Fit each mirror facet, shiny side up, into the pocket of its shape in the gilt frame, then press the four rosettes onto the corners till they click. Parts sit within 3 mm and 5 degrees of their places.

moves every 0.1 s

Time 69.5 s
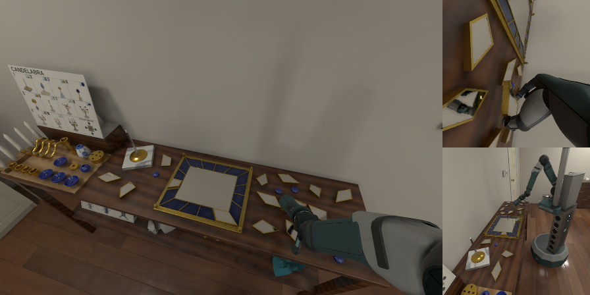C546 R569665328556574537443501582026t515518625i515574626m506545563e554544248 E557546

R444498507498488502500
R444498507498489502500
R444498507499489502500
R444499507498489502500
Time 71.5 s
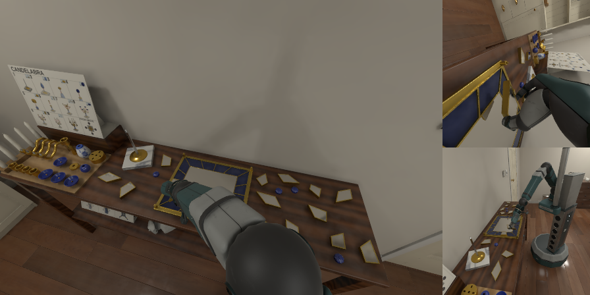C546 R454663344520584550405505530026t515518625i515574626m506545563e512560257 E557546

R465503503499497500500
R478504501499498501500
R489504500
R496503499
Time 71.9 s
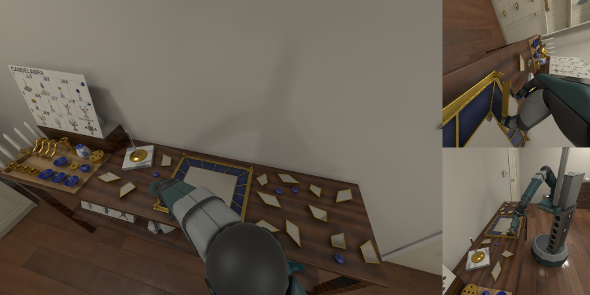C546 R444665346518585549404506526026t515518625i515574626m506545563e507565259 E557546

hold
hold
hold
Rt499512498
hold
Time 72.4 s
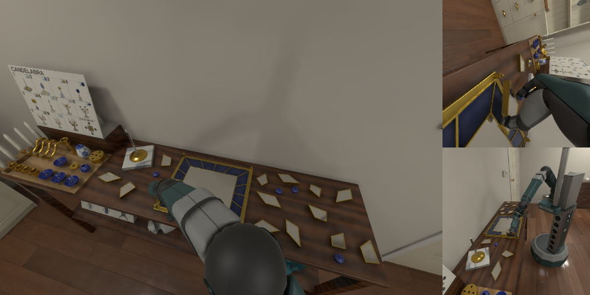C546 R444665345518585550404505526026t515518625i515574626m506545563e507565259 E557546

hold
R500503500502499500500
R500506501503498500500
R500510501
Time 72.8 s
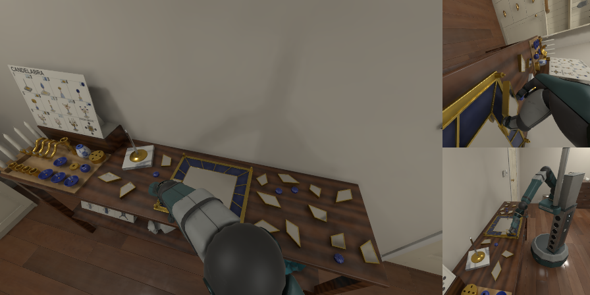C546 R444666346518584551403505525026t514518625i515574626m506545563e507566259 E557546

R501512501
R501509501t502511498
R502505502
R502504502
